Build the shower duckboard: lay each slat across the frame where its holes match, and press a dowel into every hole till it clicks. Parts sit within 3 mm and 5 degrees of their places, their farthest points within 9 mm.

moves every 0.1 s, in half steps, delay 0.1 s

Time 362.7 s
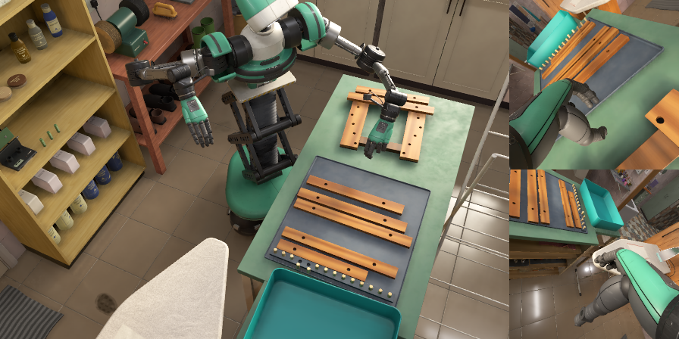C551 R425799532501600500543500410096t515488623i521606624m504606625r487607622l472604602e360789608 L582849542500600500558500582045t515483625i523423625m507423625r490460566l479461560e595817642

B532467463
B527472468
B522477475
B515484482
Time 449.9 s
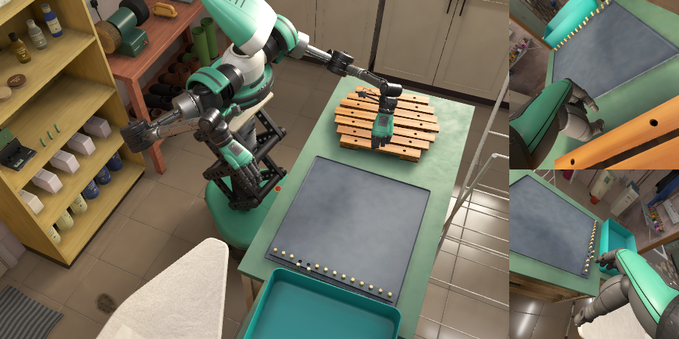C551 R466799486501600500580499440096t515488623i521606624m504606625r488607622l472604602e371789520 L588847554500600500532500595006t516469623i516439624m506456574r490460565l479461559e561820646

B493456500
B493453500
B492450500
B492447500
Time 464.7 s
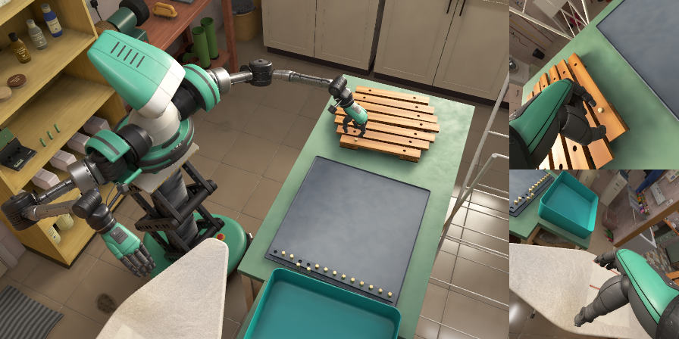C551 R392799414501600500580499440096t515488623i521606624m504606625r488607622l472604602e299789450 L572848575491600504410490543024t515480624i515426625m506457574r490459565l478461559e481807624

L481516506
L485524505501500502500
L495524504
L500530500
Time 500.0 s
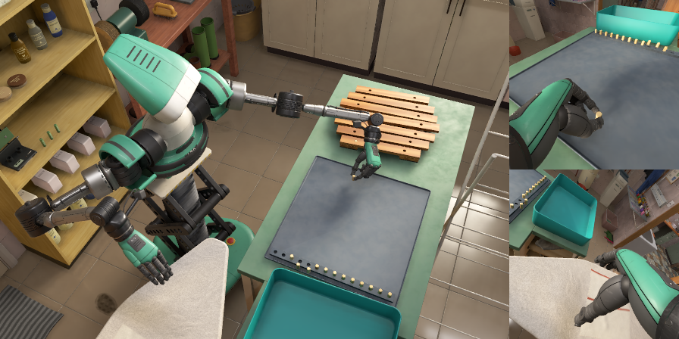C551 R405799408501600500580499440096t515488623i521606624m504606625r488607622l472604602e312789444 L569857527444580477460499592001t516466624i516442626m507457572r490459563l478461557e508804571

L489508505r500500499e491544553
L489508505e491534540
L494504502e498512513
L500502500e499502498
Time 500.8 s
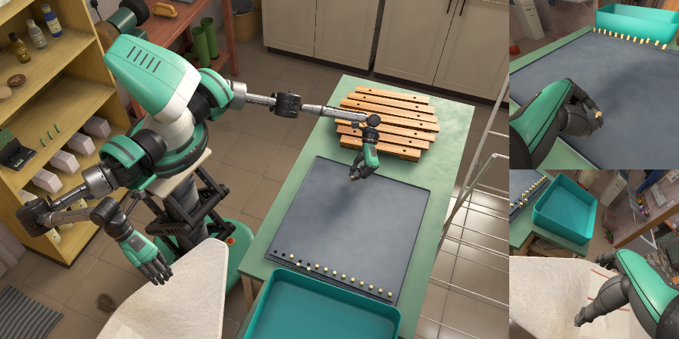C551 R405799407501600500580499440096t515488623i521606624m504606625r488607622l472604602e312789444 L568859528444580477460499592001t515465624i516442626m507457571r490459562l478461557e507810578

Lt500499500i500501500
Lt500501500i500499500
Lt500501500i500498500
Lt500502500i500498500
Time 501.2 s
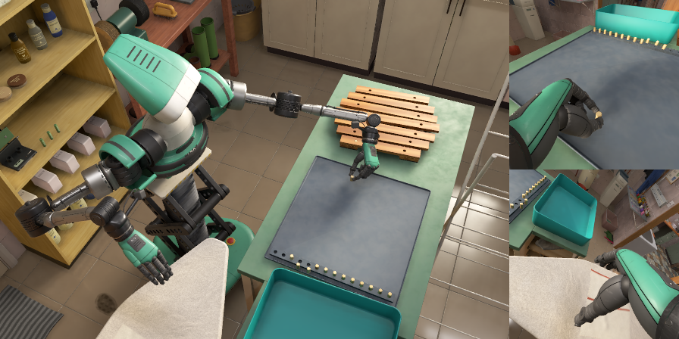C551 R405799408501600500580499440096t515488623i521606624m504606625r488607622l472604602e312789444 L568859528444580477460499592002t515466624i516441626m507457571r490459562l478461557e507810578

Lt500503500i499497500
Lt500505500i499494500m500500501r500500501l500500501
Li499495500m500500502r500500502l500500502
hold
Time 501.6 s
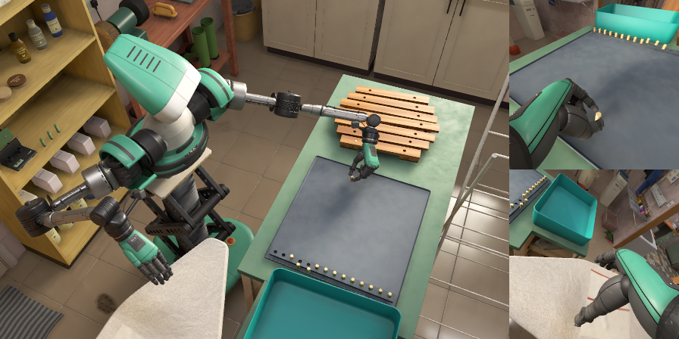C551 R405799408501600500580499440096t515488623i521606624m504606625r488607622l472604602e312789444 L568859528444580477460499592009t515470624i515436626m507457572r491459563l478461558e507810578

Lm499500502r500500502
L500498500l501500501
L498486501r500501501
L500474500501500498500m500500501
L498476501505496490500
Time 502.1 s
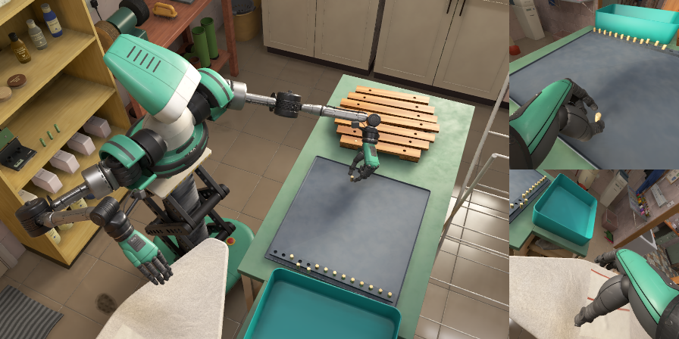C551 R405799408501600500580500440096t515488623i521606624m504606625r488607622l472604602e312789443 L567857528445580477460499592010t515471624i515435626m506457574r491459565l479461559e506811580

L496484501511492480500
L492488502515490474500
L492486500516488470500
L489486499515488468500
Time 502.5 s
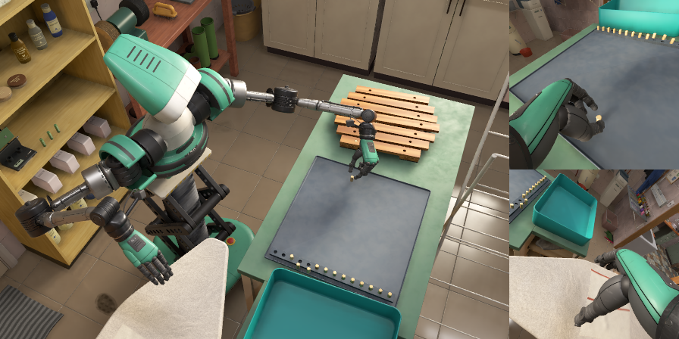C551 R405799408501600500580500440096t515488623i521606624m504606625r488607622l472604602e312789444 L567854528458589482455497589011t515471624i515435626m506457574r491460566l479461559e502815596

L489488497515488468500
L491488497517488468500
L491488497518488469500e487478546
L491488497515488473500
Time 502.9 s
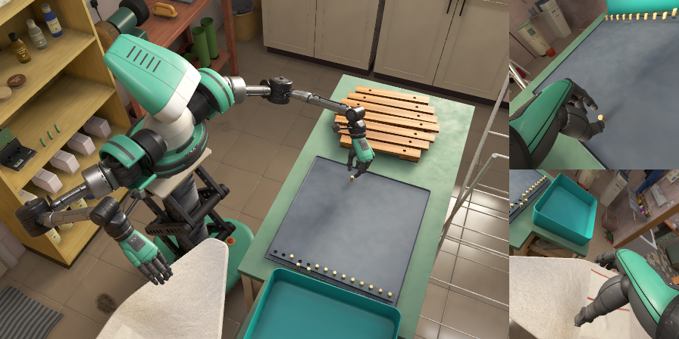C551 R405799408501600500580500440096t515488623i521606624m504606625r488607622l472604602e312789444 L566852528482598491447498584011t515471624i515435626m506457574r491460566l479461559e499813607

L491490499513490475500
L493494498511494480500
L498496499507496488500
hold
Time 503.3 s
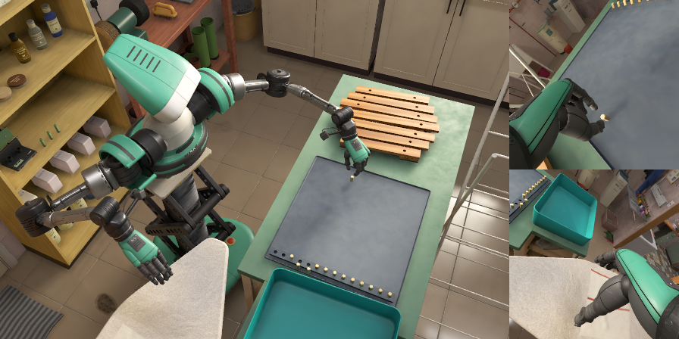C551 R405799408501600500580500440096t515488623i521606624m504606625r488607622l472604602e312789444 L565851528499600499441500581011t515471624i515435626m506457574r491460566l479461559e498810612

hold
L500502500
L501518498
L503536495
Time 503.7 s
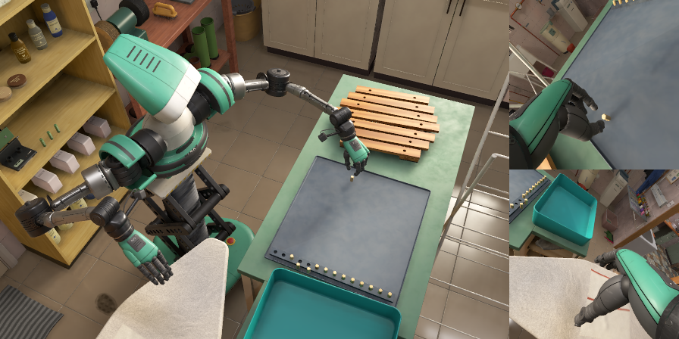C551 R405799408501600500580499440096t515488623i521606624m504606625r488607622l472604602e312789444 L566851528500600500441500580011t515471624i515435626m506457574r491460566l479461559e498810611

L503540495
L502534499
L500518500
hold
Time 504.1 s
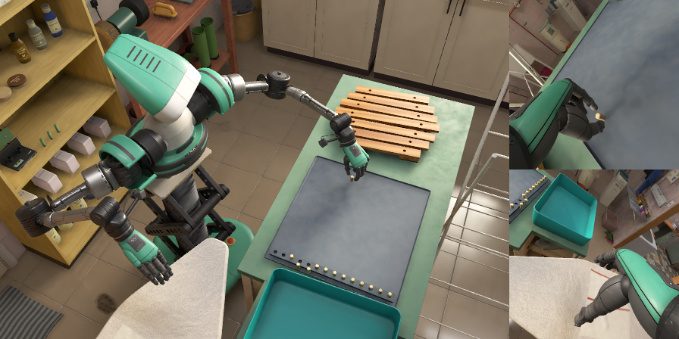C551 R405799408501600500580500440096t515488623i521606624m504606625r488607622l472604602e312789444 L566859527500600500441500581011t515471624i515435626m506457574r491460566l479461559e497813610

hold
Lt500497500i501505500
Lt500495500i501507500
Lt500495500i501507500
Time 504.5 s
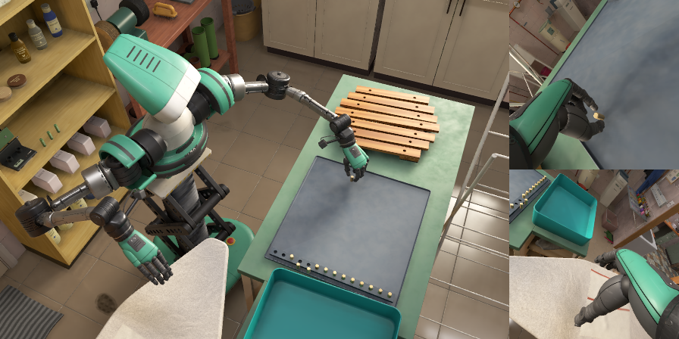C551 R405799408501600500580499440096t515488623i521606624m504606625r488607622l472604602e312789444 L566859527500600500441500581006t515469624i516439626m506457574r491460566l479461559e497813610

Lt500495500
Lt500499500i500503499
Lt500495499i501507498m500500498r499500499l500500499
L500498500t500493498i501509497m500500497r500500497l500500497
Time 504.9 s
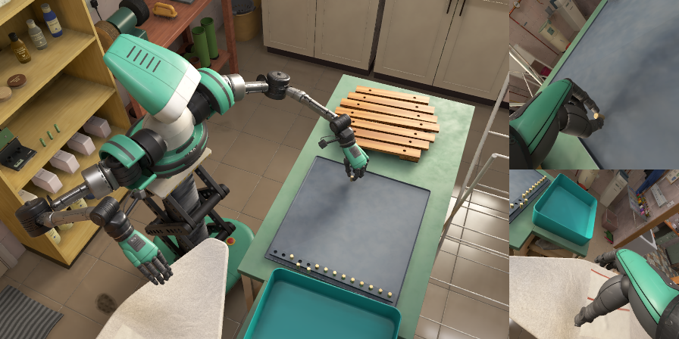C551 R405799408501600500580499440096t515488623i521606624m504606625r488607622l472604602e312789444 L566859527500600500441500581002t515466625i516443626m506457574r490460565l479461559e497813610

L500488500i501507498m500500497r500500497
L500472500m500500497r500500497l501500497
L500454500t501493498m500500497r500500497
L500444500i501507498m500500497l500499498
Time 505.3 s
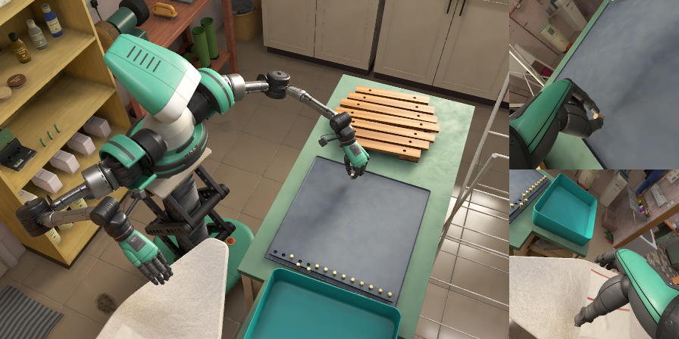C551 R405799408501600500580499440096t515488623i521606624m504606625r488607622l472604602e312789444 L566854527500600500441500581001t515466624i516443625m506456570r490460561l479461556e498811611

L501448502m500500497r500499498l500499498
L501460502m500500497r500499498
L500478500m500500497l500499498
Lr499499499
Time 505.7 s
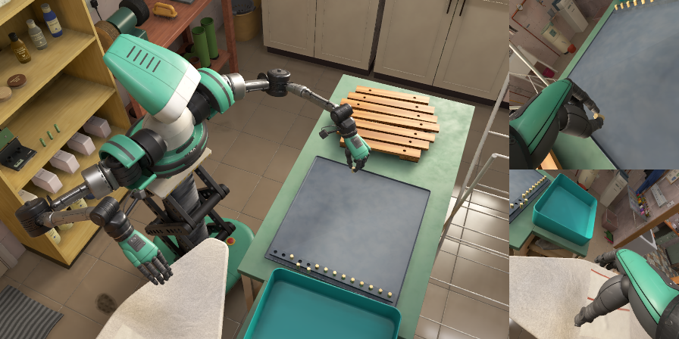C551 R405799408501600500580499440096t515488623i521606624m504606625r488607622l472604602e312789444 L566845527500600500441500580001t515465624i516444626m506456566r491459559l479460553e498809610

Lt501494498i501506498
hold
L499500502l500500501
L503498518t500493498
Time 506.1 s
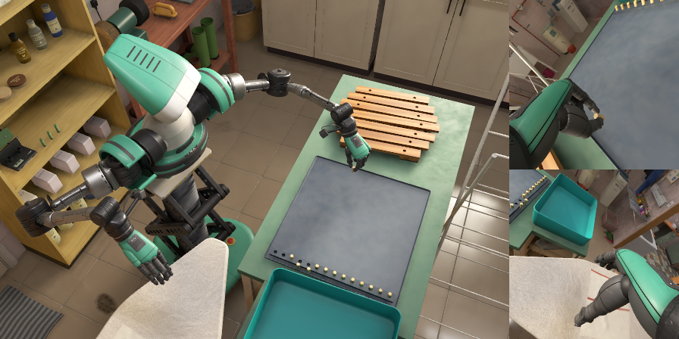C551 R405799408501600500580499440096t515488623i521606624m504606625r488607622l472604602e312789444 L566845527500600500441500581001t515466624i516444626m506456565r490459558l478459553e499809611

L507496538500502500500i501507498
L511496562500504500500r500499499l501500499
L513496584500504500500m500499499
L518494599501506502500
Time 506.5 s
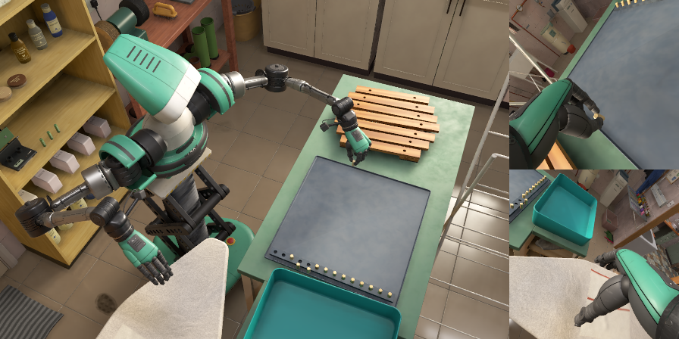C551 R405799407501600500580500440096t515488623i521606624m504606625r488607622l472604602e312789444 L568845539500600500442500582001t515466624i516444626m506456565r490458558l479459553e495805618

L520492605501506502500
L518492607501506502500
L518494607499506502500
L518494607499506502500
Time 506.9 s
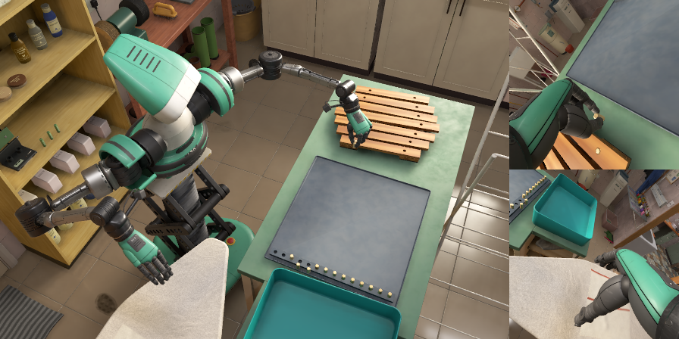C551 R405799408501600500580499440096t515488623i521606624m504606625r488607622l472604602e312789444 L572843562499600500446499584001t515466624i516444626m506455565r490458558l479459552e490797627

L518494605501506502500
L517498597
L515502583501504502500
L509514556
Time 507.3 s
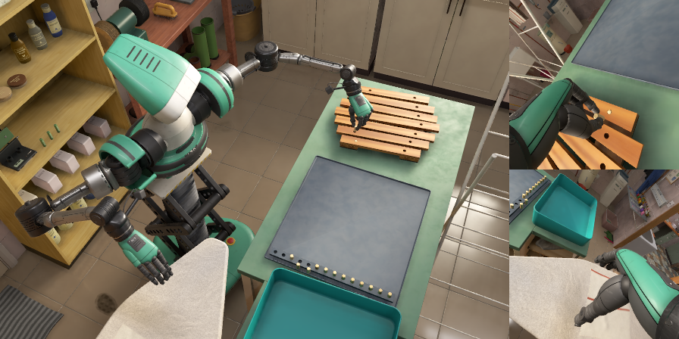C551 R405799408501600500580499440096t515488623i521606624m504606625r488607622l472604602e312789444 L575843582498600500449499586001t515466624i516444626m506455565r490458558l479459552e488791630

L504520528
L501516510
hold
hold
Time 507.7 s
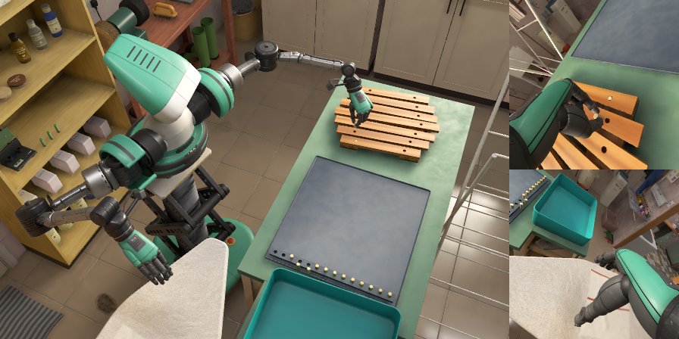C551 R405799408501600500580499440096t515488623i521606624m504606625r488607622l472604602e312789444 L576846586497600500450499586001t515466624i516444626m506455565r490458558l479459552e488791630

hold
hold
L504514499499502502500
L506528500497502505500
L504532501
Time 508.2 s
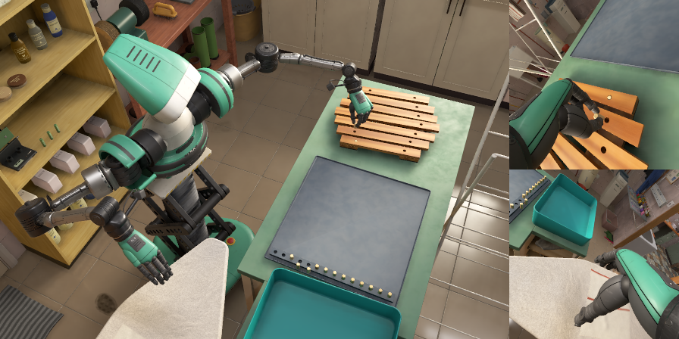C551 R405799408501600500580499440096t515488623i521606624m504606625r488607622l472604602e312789444 L576848586495600499450499587001t515466624i516444626m506455565r490458558l479459552e489795628

L502524501499500502500
L500518500
L500512500
L500508500
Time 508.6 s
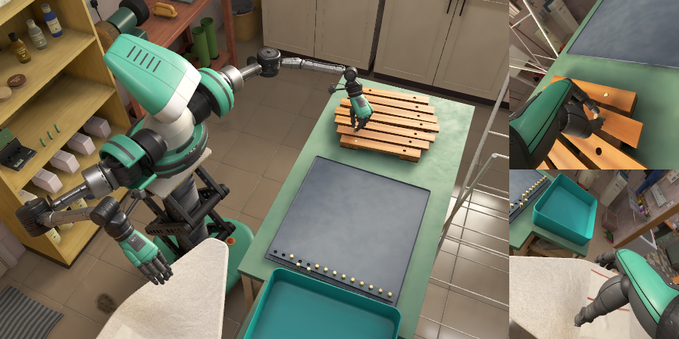C551 R405799408501600500580499440096t515488623i521606624m504606625r488607622l472604602e312789444 L577852586494600498450499587001t515466624i516444626m506455565r490458558l479459552e489797627

hold
hold
hold
L501504502
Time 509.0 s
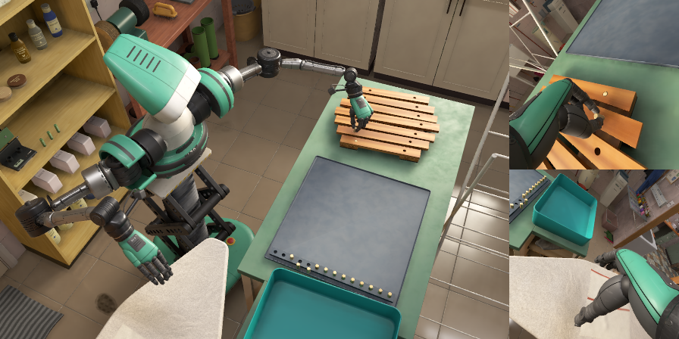C551 R405799408501600500580499440096t515488623i521606624m504606625r488607622l472604602e312789444 L577853586494600498450499587001t515466624i516444626m506455565r490458558l479459552e489797627

L501510502
L501510504
L502508506
L503506503e502494499
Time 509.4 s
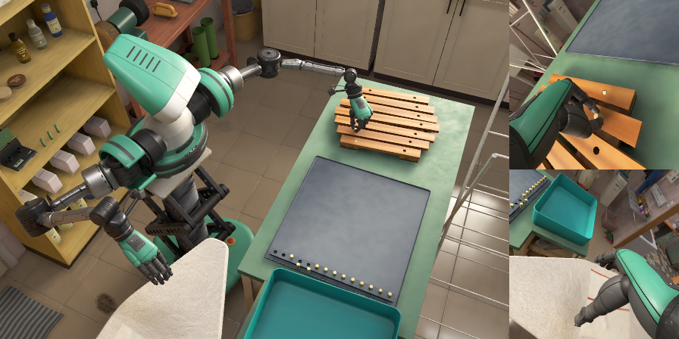C551 R405799408501600500580499440096t515488623i521606624m504606625r488607622l472604602e312789444 L577854586494600498450499587001t516466624i516444626m506455565r490458558l479459552e490798627

L502506499e502492499
Le500498500
hold
hold
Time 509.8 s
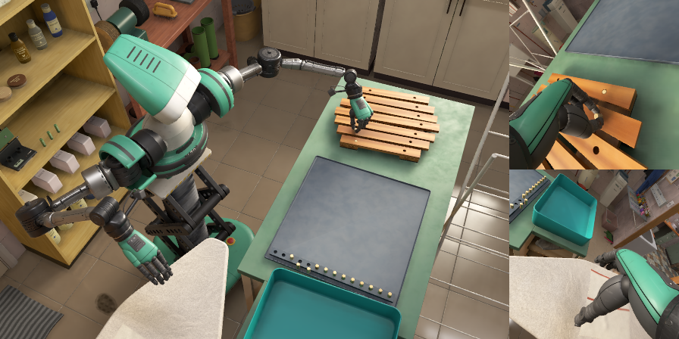C551 R405799408501600500580499440096t515488623i521606624m504606625r488607622l472604602e312789443 L577855586494600498450499587001t516466624i516444626m506455565r490458558l479459552e490797627

L500500500t500495499i501504499
L500498500t500498500i500501500
Lt500501500i500499500
L500496500t500501500
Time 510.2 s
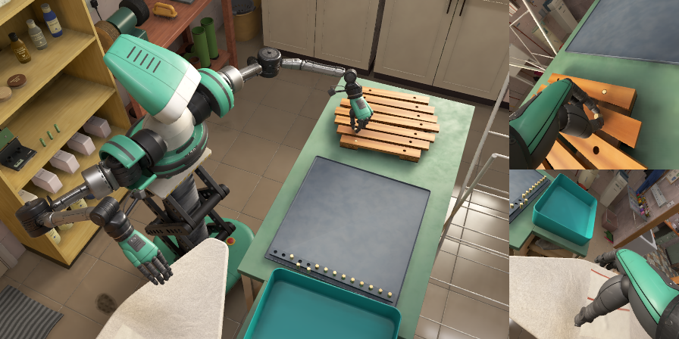C551 R405799408501600500580499440096t515488623i521606624m504606625r488607622l472604602e312789443 L577855586494600498450499587003t516467625i516443626m506455565r490458558l479459552e490797627

L500486500t500502500i500498500
L499476502502500499500t500502500i499498500
L492474509508500500500t500505500i499493500m500500502r500500501l500500501
L488476514512500498500t500510500i499488500m500502504r500500502l500500503
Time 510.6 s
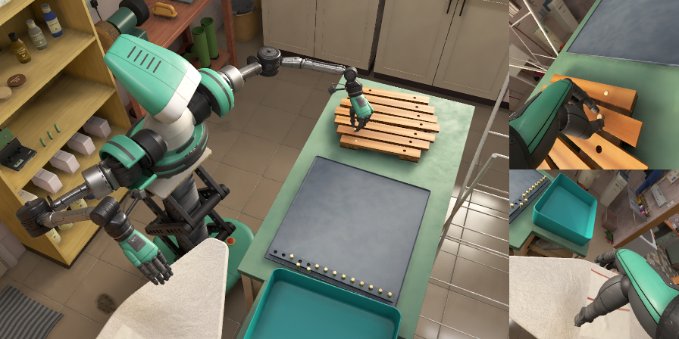C551 R405799408501600500580500440096t515488623i521606624m504606625r488607622l472604602e312789443 L576851587494600501450497587007t516470625i516440626m506455565r490458558l479459553e489795628

L488482516514500498500t500513500i500485500m500501503r500503504l500501503
L490488516512500498500t500508500m500502504r500502504l500500503
Lm500501504r500502504l500500502
Lm500500505r500500502l500500502
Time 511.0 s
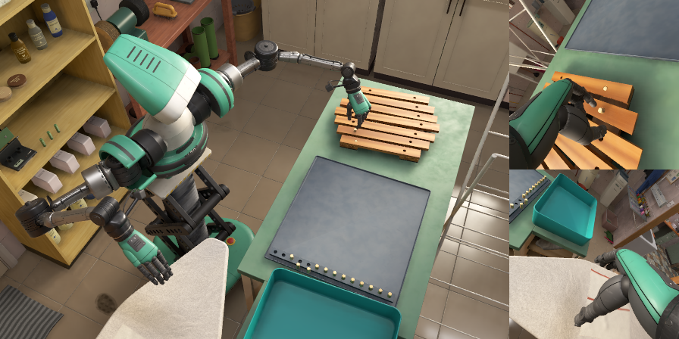C551 R405799408501600500580499440096t515488623i521606624m504606625r488607622l472604602e312789443 L574848590496600509450490586024t516481625i515426626m506458570r490460563l478459556e487790630

L500500500m500499504r500500502
Lr500500502l500500501
L499500502t499500500l500500501
L495508510501500502500r500499501
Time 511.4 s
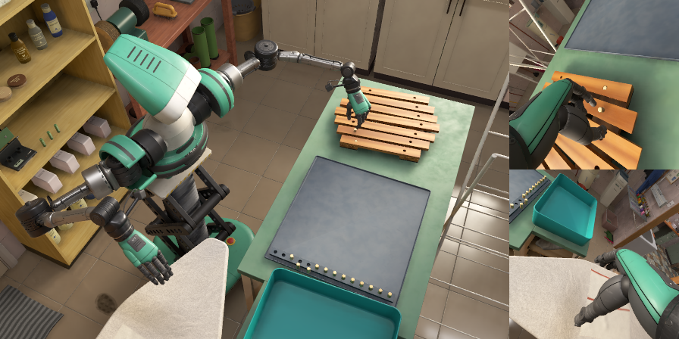C551 R405799408501600500580499440096t515488623i521606624m504606625r488607622l472604602e312789443 L574848591495600508450490586025t515481625i516425626m506457574r490460565l478459558e487790630

L492516515
L495522512l501501501
L497526505
L498530501
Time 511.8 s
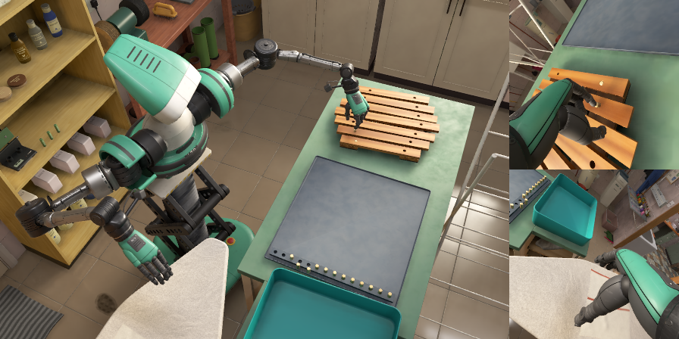C551 R405799408501600500580499440096t515488623i521606624m504606625r488607622l472604602e312789443 L573852593495600508450490586025t515481625i516426626m506457574r490460566l479460559e487790631

L501538502i499500500
L501544502
L500552506
L502552512i499495501
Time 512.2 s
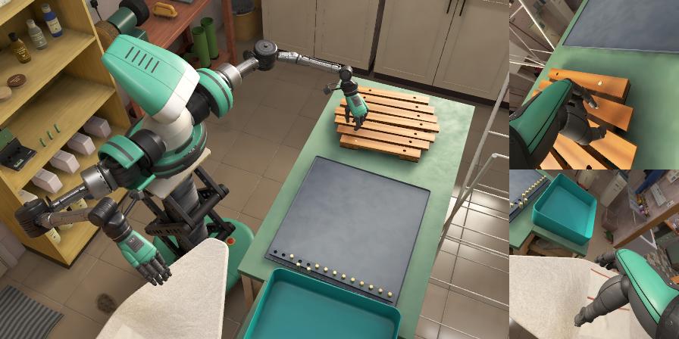C551 R404799407501600500580499440096t515488623i521606624m504606625r488607622l472604602e312789443 L574855592497600507450493586023t515481625i515430624m506457574r490459566l479460559e487791630

L505542515
Li499491502
Li498489503
Li498488503
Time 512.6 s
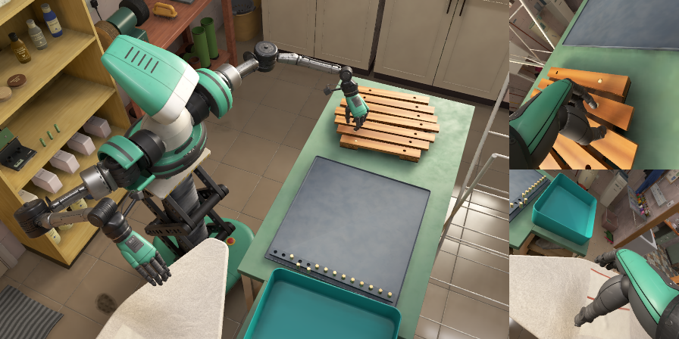C551 R404799407501600500580499440096t515488623i521606624m504606625r488607622l472604602e312789443 L574855593497600506450494586022t515481625i516432623m506457574r490459566l479460559e487792630

Li498487503
L501538510t500495499i498494502
L498524507t500493500i499499502
L497504503i499501501
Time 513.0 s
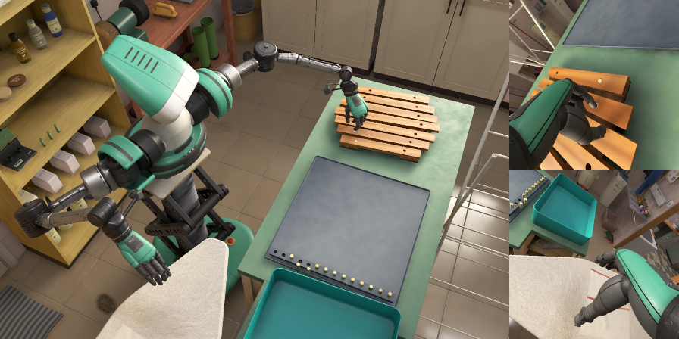C551 R404799407501600500580499440096t515488623i521606624m504606625r488607622l472604602e312789443 L574855593497600506450493586018t515477624i515431625m506457574r490459566l479460559e487792630

L498474492500500500500t500495500i499502501
L495444478490502495500t500496500i500504500
L480442448489506493500t500498500i500501500
L462464417493508496500t501494499i501506499m500500499r500500499
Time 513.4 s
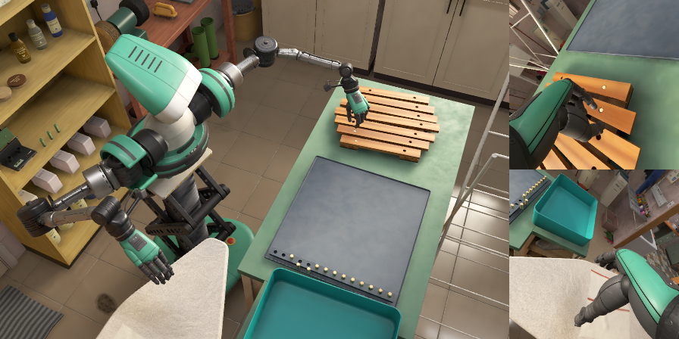C551 R405798408501600500580499440096t515488623i521606624m504606625r488607622l472604602e313789443 L573847588499600502452498588012t515472625i515433625m506457574r490459566l479460559e485785632

L453486401496510499500t500499500i500502500m499500500r500500501
L453496401498512501500t500497499i500503499r500501500
L453502401500512500500t500494498i500506498m500500498r500500498l500500499
L453502401500512500500t500501500i499500500m500500501r499500500l500501500
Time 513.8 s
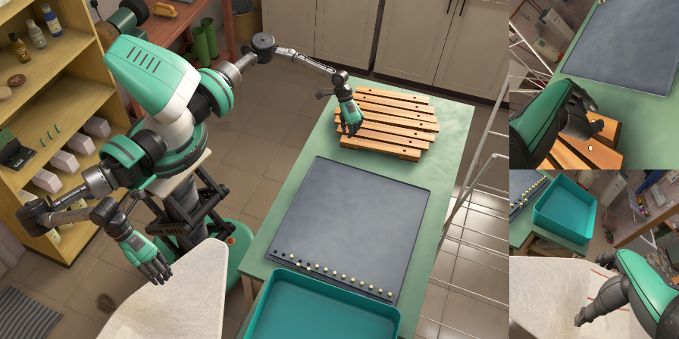C551 R405799408501600500580500440096t515488623i521606624m504606625r488607622l472604602e312789443 L563845567500600501459499591005t515468623i516438624m506457573r490460565l479460559e485784632

L451500402498512501500m500500501r500500501
L451500402498512501500
L451500402500512500500
L453500401500512500500
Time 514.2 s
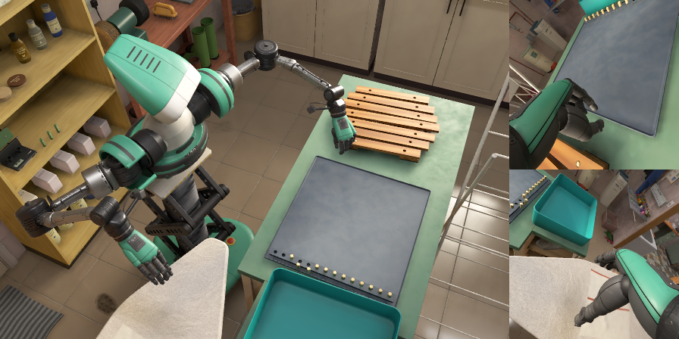C551 R405799408501600500580499440096t515488623i521606624m504606625r488607622l472604602e312789443 L552846546500600501467499594009t515470624i515436625m506457574r490460566l478461559e488794629

L453500401498512501500
L451500402498512501500
L451500402500512500500
L451500402500512500500
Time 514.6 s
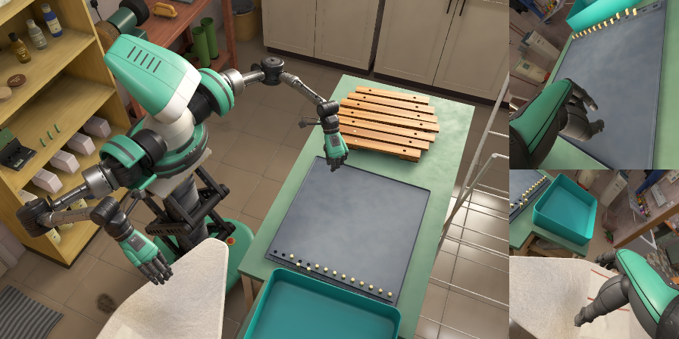C551 R405799408501600500580499440096t515488623i521606624m504606625r488607622l472604602e312789443 L542846525499600501475499597009t515470624i515436625m506457574r490460566l478461559e494807619

L451500402500512500500
L453500401500512500500
L453500401500510500500
L451500402498510501500
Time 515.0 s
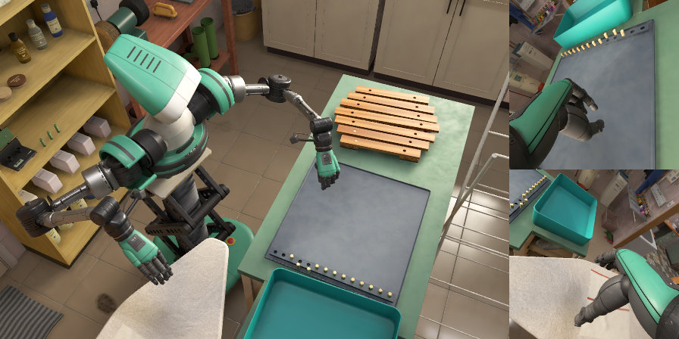C551 R405799408501600500580499440096t515488623i521606624m504606625r488607622l472604602e312789443 L532846504499600501484499599009t515470624i515436625m506457574r490460566l478461559e499816603

L449500403498512499500
L451500402499512498500e512516417
L451500402500512500500e511510413
L451500400498512501500
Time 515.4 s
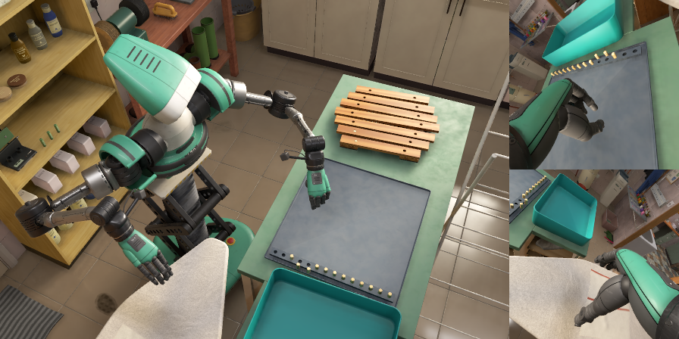C551 R405799408501600500580499440096t515488623i521606624m504606625r488607622l472604602e312789444 L522846484500600501492499600009t515470624i515436625m506457574r490460566l478461559e502820585

L451502402498512501500
L451500402498512501500
L451500402500512500500
L452500404499512498500
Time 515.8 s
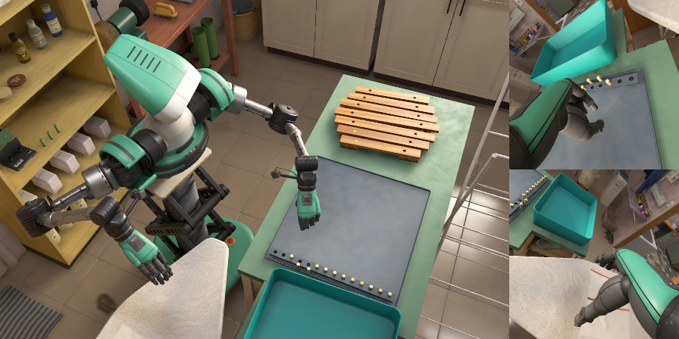C551 R405799408501600500580499440096t515488623i521606624m504606625r488607622l472604602e312789443 L512846463499600501501499600009t515470624i515436625m506457574r490460566l478461559e501821565

L456502411498510499500
L462508424498508499500
L475516451
L489520476498502501500
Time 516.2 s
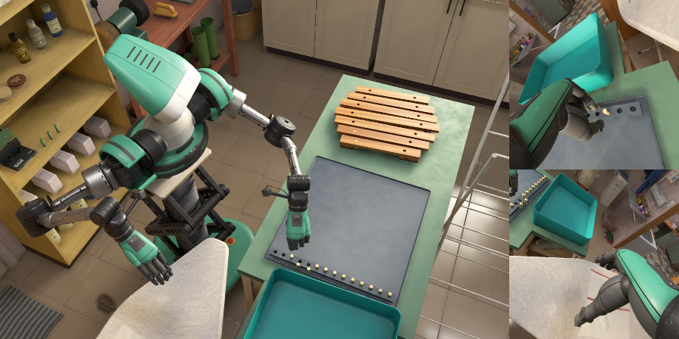C551 R405799407501600500580499440096t515488623i521606624m504606625r488607622l472604602e312789443 L504848447500600501507499600009t515470624i515436625m506457574r490460566l478461559e498820551

L498516494
L500506500
hold
hold
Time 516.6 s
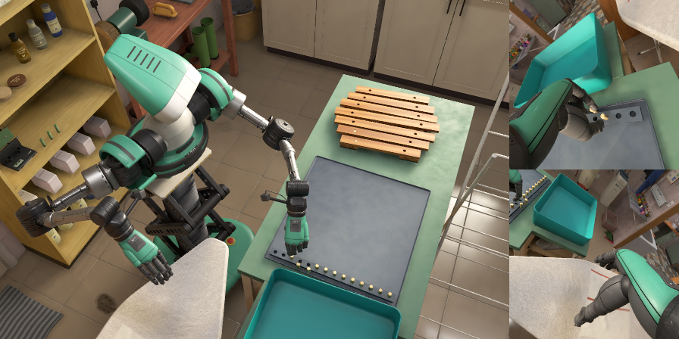C551 R405799408501600500580499440096t515488623i521606624m504606625r488607622l472604602e312789443 L504850446499600500508500600009t515470624i515436625m506457574r490460566l478461559e497821550

L501512496
L503526491499500498500
L503534491
L502532493
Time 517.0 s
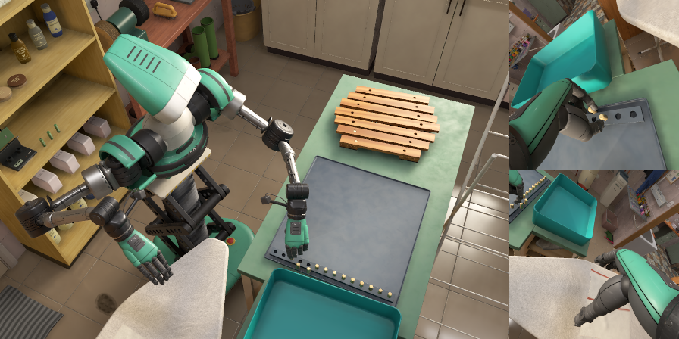C551 R405799408501600500580499440096t515488623i521606624m504606625r488607622l472604602e312789443 L504854444500600500508500600009t515470624i515436625m506457574r490460566l478461559e496822549

L501528496
L502522499
hold
L501504502
